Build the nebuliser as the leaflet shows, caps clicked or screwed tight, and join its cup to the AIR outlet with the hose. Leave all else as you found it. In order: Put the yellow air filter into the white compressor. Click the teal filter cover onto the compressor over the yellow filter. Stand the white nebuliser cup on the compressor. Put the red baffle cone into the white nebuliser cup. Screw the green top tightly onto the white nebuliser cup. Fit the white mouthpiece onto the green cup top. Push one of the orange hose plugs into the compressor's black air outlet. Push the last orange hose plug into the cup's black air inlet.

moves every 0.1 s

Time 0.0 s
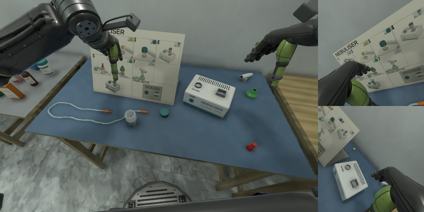C552 R569557324500600499491501600096t515488623i521606624m504606625r487607622l472604602e627524249 L462571349500600499508499400096t515512623i521394624m504394625r487393622l472396602e397547293

R499499499 L499499499
hold
R500499499500501501500
R500498498500504503500
R501498498499507505500
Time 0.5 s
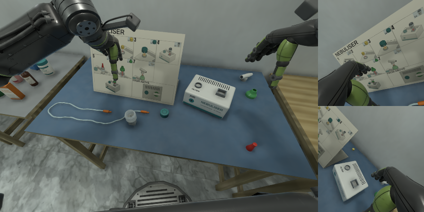C552 R570557324497600499495501600096t515488623i521606624m504606625r487607622l472604602e627525249 L462571349500600499508499400096t515512623i521394624m504394625r487393622l472396602e397547293

R502498498498509507500e501501496
R504498499497511509500
R504498499497514511500e502504495
R505499499497517513500e503506494
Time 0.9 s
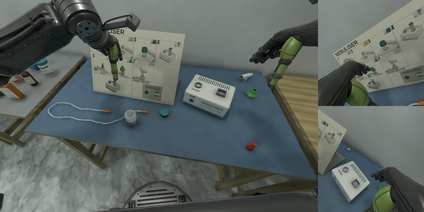C552 R571557324484599496510505599096t515488623i521606624m504606625r487607622l472604602e628526248 L462571349500600499508499400096t515512623i521394624m504394625r487393622l472396602e397547293

R505498499496519515500e503506493
R505498500495520517500e503507494
R506498500495522519500e503510494
R506498501494524520500e504511494
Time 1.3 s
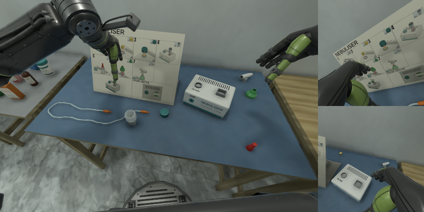C552 R573556325456590500540520589096t515488623i521606624m504606625r487607622l472604602e629530245 L462571349500600499508499400096t515512623i521394624m504394625r487393622l472396602e397547294

R506498501493525521500e503511496
R507499502492527522500e503511496
R507499503491528524500e503513496
R506500504489529525500e503513497
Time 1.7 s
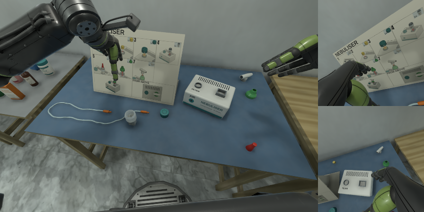C552 R575555327430570513560548564096t515488623i521606624m504606625r487607622l472604602e631536243 L462571349500600499508499400096t515512623i521394624m504394625r487393622l472396602e397547294

R506501504488530525500e502513500
R505501504486530525500e502513502
R505502505485530525500e502515504
R505503505484530525500e502516505
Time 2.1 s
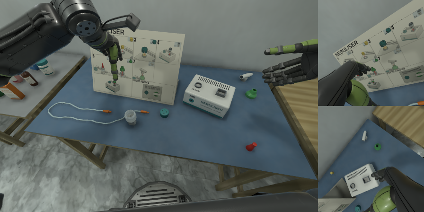C552 R577556330419546536555580522096t515488623i521606624m504606625r487607622l472604602e631542243 L462571349500600499508499400096t515512623i521394624m504394625r487393622l472396602e397547294

R504504505482529524500e501513506
R502505505481529523500e501510508
R500506505479529523500e501511510
R499505505478528522500e500511511
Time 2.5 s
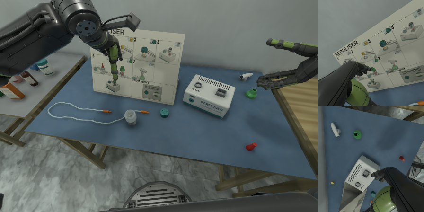C552 R578558334426533558524594477096t515488623i521606624m504606625r487607622l472604602e632547246 L462571349500600499508499400096t515512623i521394624m504394625r487393622l472396602e397547293

R498506504477527520500
R497506503476526518500
R495506501476525517500e498506512
R494505500475525515500
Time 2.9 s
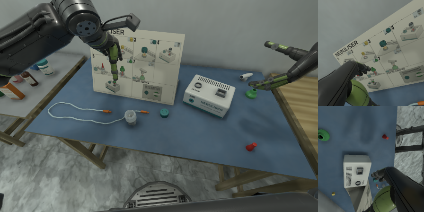C552 R578561336440537571489584446096t515488623i521606624m504606625r487607622l472604602e631551252 L462571349500600499508499400096t515512623i521394624m504394625r487393622l472396602e397547293

R494504499475524513500
R493503499475522511500
R493502498476521510500
R493501497476521508500
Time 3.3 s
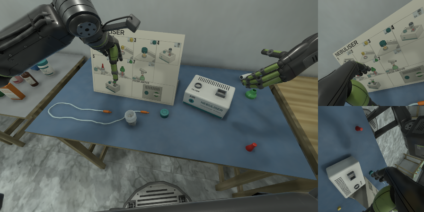C552 R576564335458558570452551429096t515488623i521606624m504606625r487607622l472604602e629556260 L462572349500600499508499400096t515512623i521394624m504394625r487393622l472396602e397547293

R493499495476520506500
R493498494477519505500
R494497494479518504500
R494496495481516503500e500487505
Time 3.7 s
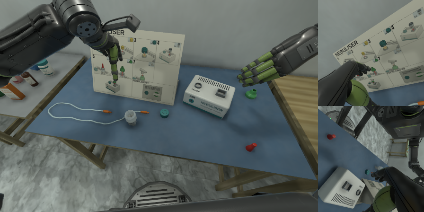C552 R574564333472577557430524433096t515488623i521606624m504606625r487607622l472604602e627558267 L462572349500600499508499400096t515512623i521394624m504394625r487393622l472396602e397547293

R495496495482515502500
R496495494483515501500
R495496494484513501500
R496495495487511500500
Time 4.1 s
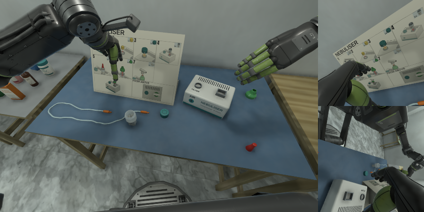C552 R573563331480588543418509443096t515488623i521606624m504606625r487607622l472604602e626554269 L462572349500600499508499400096t515512623i521394624m504394625r487393622l472396602e397547293

R497495496489510500500
R498495495490509500500
R498495496492507500500
R498496497494505499500
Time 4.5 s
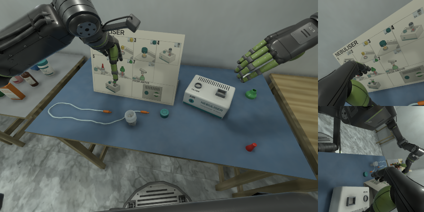C552 R572562329485594531411501455096t515488623i521606624m504606625r487607622l472604602e625554272 L462572349500600499508499400096t515512623i521394624m504394625r487393622l472396602e397547293

R498498498496504499500
R499498498
R499498498499501500500
hold
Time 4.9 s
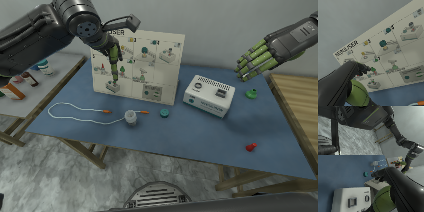C552 R572562328487595528409500458096t515488623i521606624m504606625r487607622l472604602e625554272 L462572349500600499508499400096t515512623i521394624m504394625r487393622l472396602e397547293

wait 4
R498498498
hold
hold
hold
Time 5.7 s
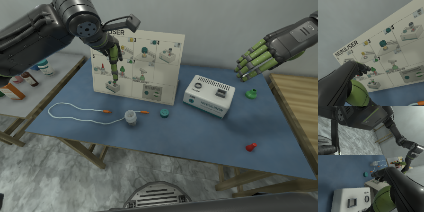C552 R572561328487595528410500457096t515488623i521606624m504606625r487607622l472604602e625554272 L462572349500600499508499400096t515512623i521394624m504394625r487393622l472396602e397547293

B502503505
B507510518
B513520536
B518529551
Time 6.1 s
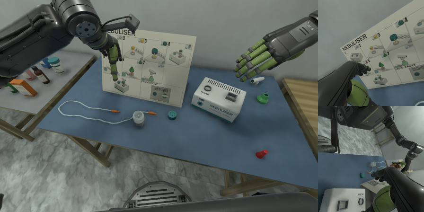C551 R571561328486595528409500457096t515488623i521606624m504606625r487607622l472604602e625554270 L461571349500600500508500400096t515512623i521394624m504394625r487393622l472396602e398547295

B522534560
B522534561
B519530554
B514523540
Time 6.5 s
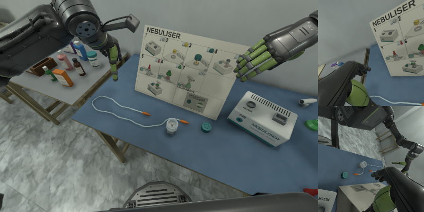C552 R572561328487595527410500457096t515488623i521606624m504606625r487607622l472604602e628554269 L462572349501600499508499400096t515512623i521394624m504394625r487393622l472396602e401547293

B508513523
hold
hold
hold
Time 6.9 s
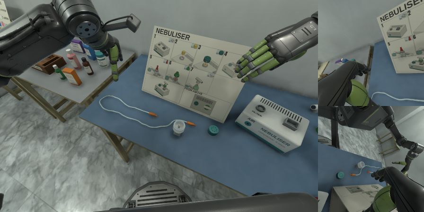C552 R572561328487595528409500458096t515488623i521606624m504606625r487607622l472604602e625554272 L462571349500600499508499400096t515512623i521394624m504394625r487393622l472396602e397547294

hold
hold
hold
hold
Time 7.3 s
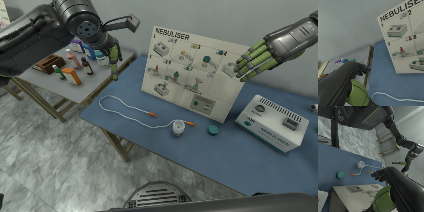C552 R572561328487595528410500457096t515488623i521606624m504606625r487607622l472604602e625554272 L462572349500600499508499400096t515512623i521394624m504394625r487393622l472396602e397547293

hold
hold
hold
hold
Ri501500500r500492501l500499501
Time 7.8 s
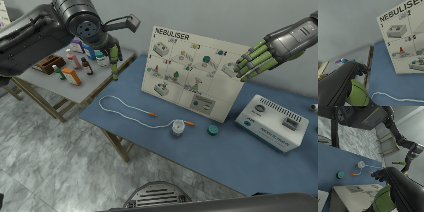C552 R572561328487595528409500457096t515488623i521606624m504606625r487607622l472604602e625554272 L462572349500600499508499400096t515512623i521394624m504394625r487393622l472396602e397547293

Ri502500500m501500500r500462496l502480507
Ri502500500m502500500r502437471l505448498
Rm502500500r502446450l507438471
Rr502473451l505458452
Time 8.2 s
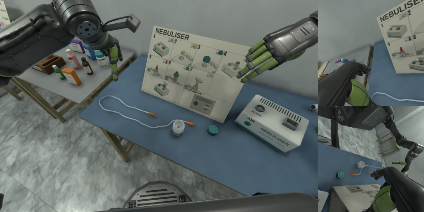C552 R572561328487595528410500457096t515488623i523606624m506606625r489544595l477552600e625554272 L462572349500600499508499400096t515512623i521394624m504394625r487393622l472396602e397547293

Rr501495473l502486464
Rl500500482
Rr500501497
R509503501500503500500t500511501i501485501m500488500l501501496
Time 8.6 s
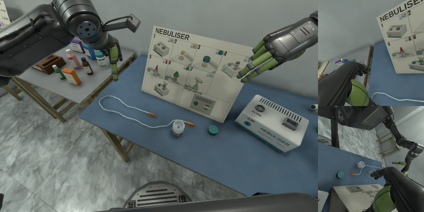C552 R572561328487595528409500457096t515488623i523606624m506606625r490540568l478538562e625554272 L462572349500600499508499400096t515512623i521394624m504394625r487393622l472396602e397547293

R526510506500508500500t500512501
R539517510500511500500t500513501i500487500m500488500
R542521514500512500500t500512500i500489500m500488500
R539523518500513500500t500513500i500488500m500488500
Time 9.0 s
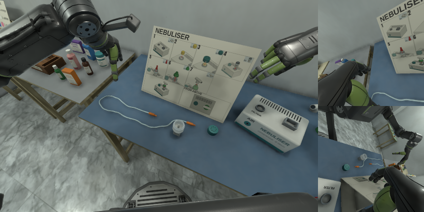C552 R587568333491595529404499471072t515503625i524588625m506591625r490540566l479539559e628554266 L462572349500600499508499400096t515512623i521394624m504394625r487393622l472396602e397547293

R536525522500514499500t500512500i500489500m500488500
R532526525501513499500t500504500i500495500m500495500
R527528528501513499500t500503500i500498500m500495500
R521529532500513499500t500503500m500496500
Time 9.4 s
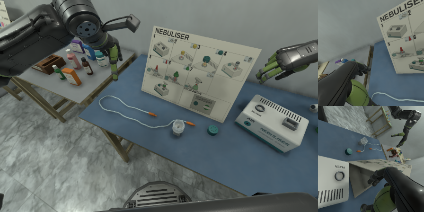C552 R601580344497595530400500490052t515513625i524578625m506581625r490540566l479539559e627556266 L462572349500600499508499400096t515512623i521394624m504394625r487393622l472396602e397547293

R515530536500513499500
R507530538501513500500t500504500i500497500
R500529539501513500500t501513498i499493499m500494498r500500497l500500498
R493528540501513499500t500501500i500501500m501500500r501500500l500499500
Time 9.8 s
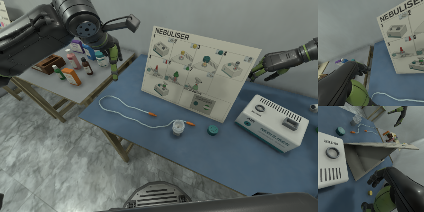C552 R606594360502595530400499510042t515519624i524575625m506576625r490540565l479539559e623561275 L462572349500600499508499400096t515512623i521394624m504394625r487393622l472396602e397547293

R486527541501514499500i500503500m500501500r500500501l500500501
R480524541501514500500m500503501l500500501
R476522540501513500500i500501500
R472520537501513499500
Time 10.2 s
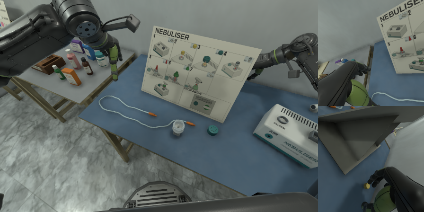C552 R601604376508595529404500527045t515517624i524577625m506577625r490540566l479539560e614566286 L462572349500600499508499400096t515512623i521394624m504394625r487393622l472396602e397547293

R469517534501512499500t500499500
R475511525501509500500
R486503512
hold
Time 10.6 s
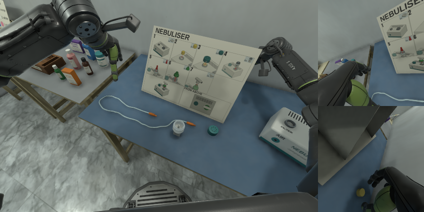C552 R591612388513595528409500541046t515516624i524577625m506577625r490540566l478539560e608568293 L462572349500600499508499400096t515512623i521394624m504394625r487393622l472396602e397547293

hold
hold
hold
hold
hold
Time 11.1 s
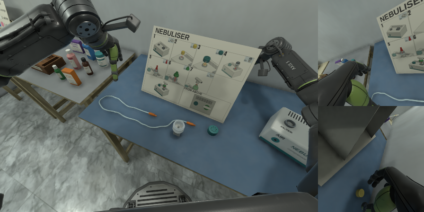C552 R591611389513595528409500541046t515516624i524577625m506577625r490540566l478539560e608568294 L462572349500600499508499400096t515512623i521394624m504394625r487393622l472396602e397547293

R499498499
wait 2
R498508499t500512500i500488500m500488500
R498518499
R499518499t500512500i500488500m500488500
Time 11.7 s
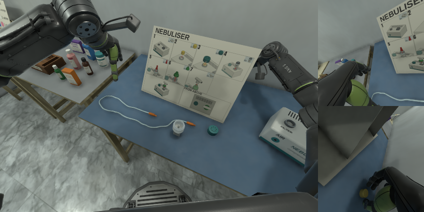C552 R590616389513595528409500541026t515526625i524567625m506567626r490540566l478539560e607570294 L462572349500600499508499400096t515512623i521394624m504394625r487393622l472396602e397547293

R499510500t500503499i500498499m500498499r500500499
R499504499t501507498i500496499m500496498r500500498l501500498
Rt500501500i500499500m500499500r501500500l501500500
Rt500505499i499496500m500496500r500500499l500500499
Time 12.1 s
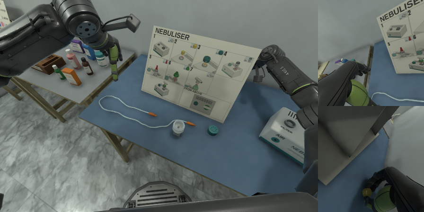C552 R590619389513595528409500541019t515530624i524564625m506563625r490540565l479539559e607571294 L462572349500600499508499400096t515512623i521394624m504394625r487393622l472396602e397547293

Rt501509498i499494499m500495499r500500497l500500498
Rt501512496i499493498m500494497
Rt501513497i499493498m500494498r500500497l501501497
Rr500500497
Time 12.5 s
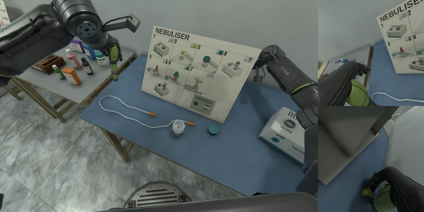C552 R590619389513595528409500541016t515532624i524563625m506561625r490540562l479540556e607571294 L462572349500600499508499400096t515512623i521394624m504394625r487393622l472396602e397547293

Ri499493498l501501498
Rr500500497l500500498
Rt501510497m500495498l500500498
R499497498t500505498i500496499m500498499r500501497l500500498
R501487491t500504499l500501498
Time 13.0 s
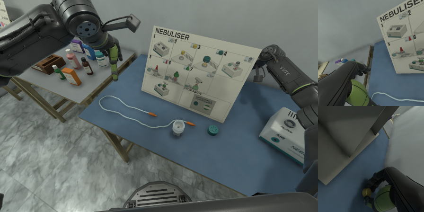C552 R590618389513595528409500541016t515532624i524563625m506561625r490540558l479540553e607571293 L462572349500600499508499400096t515512623i521394624m504394625r487393622l472396602e397547293

R504477483t500503499i499497500m500499500l500501499
R508473470t501507498i499496499m500497499r499502500
R510475460t501508498r499502499
R512478455t501509498i499494498m500496499l500501499
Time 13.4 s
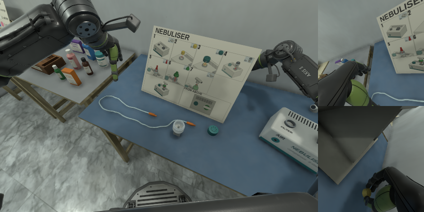C552 R594609377513595528409500541016t515531624i524563625m507561625r490542557l478541552e617567282 L462572349500600499508499400096t515512623i521394624m504394625r487393622l472396602e397547293

R512480454
R512481453t501510497i499493498m499495498
R513482453i499494498
R513483453t501508498i499495499m500497499
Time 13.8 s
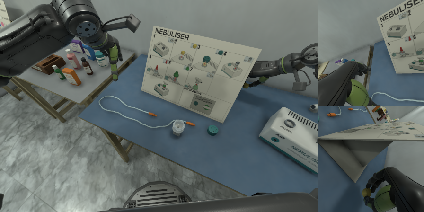C552 R599601358513595528409500541015t515532624i524563625m506560625r490543556l478542551e628560263 L462572349500600499508499400096t515512623i521394624m504394625r487393622l472396602e397547293

R513484452t501506499
R513484452
R513485453m500498500
R513486452t501504499i499496499m500499500r500500501l501499501e500471453
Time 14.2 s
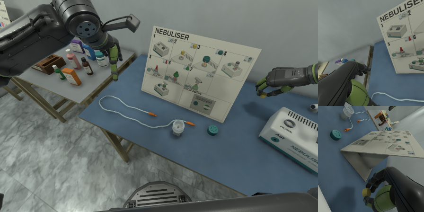C552 R605595337513595528409500541016t515531624i524563626m506560625r490543556l478542551e632546243 L462572349500600499508499400096t515512623i521394624m504394625r487393622l472396602e397547293

R513487452t501503499m500501500r500499502l501499502e496475452
R513489452500500500500t500502499i500497499r500499503l501499503e492477453
R513493452r500499503l501499503e489480454
R511500457t500501500i500498499r500499503e489487461
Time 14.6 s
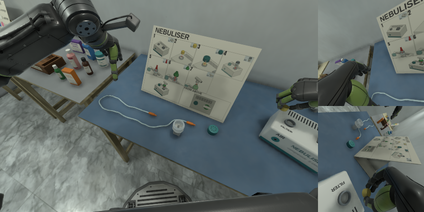C552 R611591317513595528409500542017t515530624i524563626m506561625r490542559l479541554e629535222 L462571349500600499508499400096t515512623i521394624m504394625r487393622l472396602e397547294

R509507466t501505499i499497499m500499500l500499502e491493471
R505506481t501508498i499495499m500497499r501500500l500500499e495498485
R501502494t501509498r500501497
Rl501501498
